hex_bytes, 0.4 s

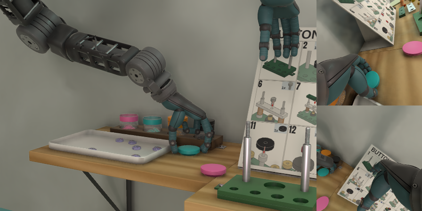R 230 60 953, 0 100 0, 50 0 86, 96, tips 15 -12 123, 21 106 124, 4 106 125, -13 107 122. L 76 297 1106, -1 100 0, -98 -1 -19, 56, tips 15 -11 125, 24 -82 126, 6 -81 125, -10 -40 66. Camera 312, 0 17 98, 100 0 0

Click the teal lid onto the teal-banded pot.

8008008008008008000008008008008008008008008008008008008008008008008008008008927F47E6800801842800800836800800800800
